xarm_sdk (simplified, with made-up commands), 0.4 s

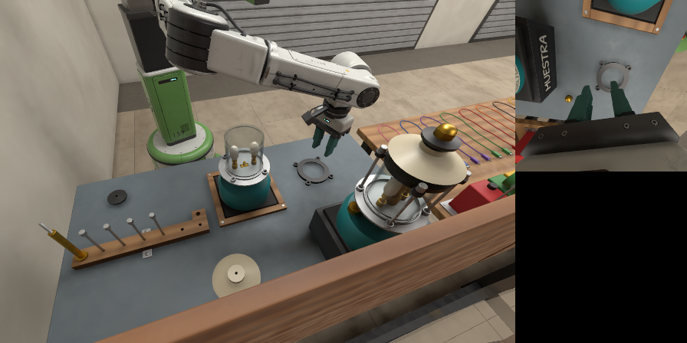R 790 206 170, -1 0 -100, -99 -12 1, 35. Base. Camera 1107 -257 637, -54 39 -75, 55 83 4
arm.set_servo_cartesian([790.2, 205.7, 169.6, 179.7, -0.2, -83.2])
arm.set_gripper_position(319)
base.move(0.0, 0.0, 0.0)

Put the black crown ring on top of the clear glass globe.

arm.set_servo_cartesian([799.1, 248.5, 78.2, 180.1, 0.0, -85.0])
